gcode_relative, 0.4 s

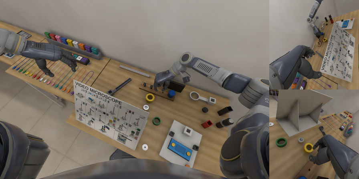R 464 -156 129, -21 0 -98, 1 100 0, 13, tips 15 27 125, 15 67 126, 6 43 74, -10 40 66, -21 39 59. L 401 291 392, 0 0 -100, -36 93 0, 70, tips 15 -5 125, 21 -89 126, 4 -89 125, -12 -90 122, -27 -89 109. Base. Head 0 60. Camera 100 1 772, 49 0 -87, 0 -100 0

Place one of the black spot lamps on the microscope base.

T1 G91 G1 X73.6 Y48.1 Z-13.9 A0.1 B3.3 C-14.9 S13.1
T2 G91 G1 X0.0 Y0.4 Z-0.1 A0.0 B0.0 C0.0 S69.8
